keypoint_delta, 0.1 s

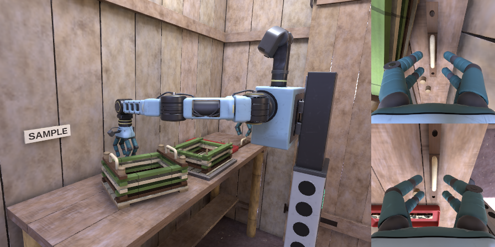R 411 354 1564, 0 100 -1, 83 -1 -56, 38, tips 19 -27 131, 19 27 131, -19 27 131, -19 -27 131. L -261 349 1023, 0 100 0, -82 0 57, 38, tips 19 27 131, 19 -27 131, -19 -27 131, -19 27 131. Base. Camera 437, 1 19 98, 100 -4 0

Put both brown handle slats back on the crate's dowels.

R504510503496500505504500500t500501500i500500500m500500500r500500500 L500515500496499503504499499t500501500i500500500m500500500r500499500 B500500500
